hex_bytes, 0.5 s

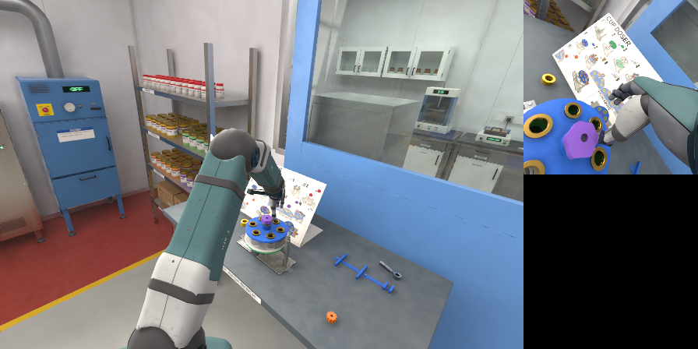R 84 550 883, 3 99 10, 34 -11 94, 71, tips 8 7 125, 21 93 125, 4 93 126. Base. Camera 729, 2 40 92, 100 -5 0

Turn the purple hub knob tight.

9016C37DC7F680479C2018527C1800800800800800800800800800800
